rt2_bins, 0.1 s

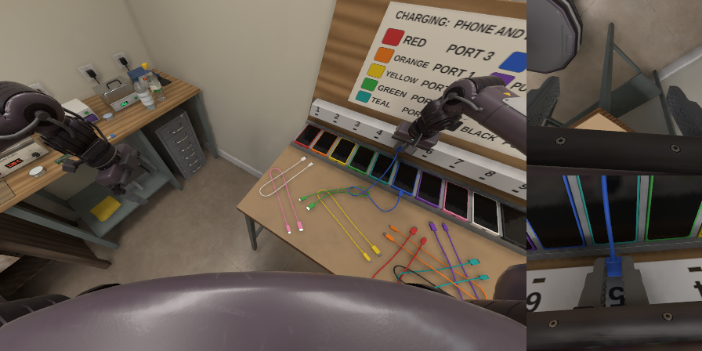R 590 -519 152, 31 -22 -93, 57 82 0, 15. L 414 360 178, 3 -25 -97, 99 12 0, 110. Base. Head 0 55. Camera 123 2 638, 57 0 -82, 0 -100 0

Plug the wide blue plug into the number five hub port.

0 129 128 128 128 128 128 255 128 128 128 128 128 128 0 128 128 128 128 128
